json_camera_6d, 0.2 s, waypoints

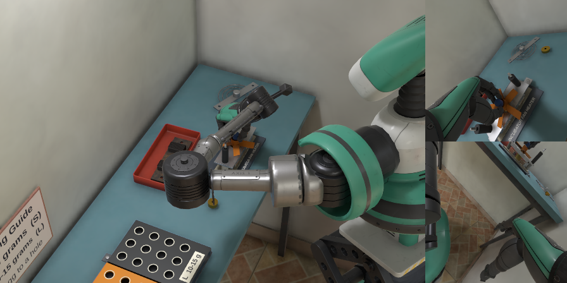R 465 98 1944, 0 71 70, -99 -12 12, 96, tips 15 -12 123, 21 106 124, 4 106 125, -12 107 122, -28 104 102. L 64 -18 1790, 0 72 70, 64 54 -55, 14, tips 15 -32 124, 24 -63 125, 6 -61 125, -10 -43 56, -22 -42 51. Base. Camera 2123, 0 -71 -70
{"right": {"position": [0.465, 0.098, 1.944], "rotation": [-0.172, 0.693, -0.700, -0.985, -0.120, 0.123], "gripper": 0.096, "thumb": [0.015, -0.012, 0.123], "index": [0.021, 0.106, 0.124], "middle": [0.004, 0.106, 0.125], "ring": [-0.012, 0.107, 0.122], "little": [-0.028, 0.104, 0.102]}, "left": {"position": [0.064, -0.018, 1.790], "rotation": [0.765, -0.448, 0.463, 0.645, 0.536, -0.546], "gripper": 0.014, "thumb": [0.015, -0.032, 0.124], "index": [0.024, -0.063, 0.125], "middle": [0.006, -0.061, 0.125], "ring": [-0.010, -0.043, 0.056], "little": [-0.022, -0.042, 0.051]}, "base": [0.000, 0.000, 0.000]}

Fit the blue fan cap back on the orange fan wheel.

{"right": {"position": [0.467, 0.099, 1.944], "rotation": [-0.183, 0.693, -0.697, -0.983, -0.129, 0.129], "gripper": 0.096, "thumb": [0.015, -0.012, 0.123], "index": [0.021, 0.106, 0.124], "middle": [0.004, 0.106, 0.125], "ring": [-0.013, 0.107, 0.122], "little": [-0.028, 0.104, 0.102]}, "left": {"position": [0.064, -0.021, 1.787], "rotation": [0.762, -0.452, 0.464, 0.648, 0.532, -0.545], "gripper": 0.016, "thumb": [0.015, -0.032, 0.124], "index": [0.024, -0.063, 0.125], "middle": [0.006, -0.062, 0.125], "ring": [-0.010, -0.044, 0.055], "little": [-0.022, -0.042, 0.051]}, "base": [0.000, 0.000, 0.000]}
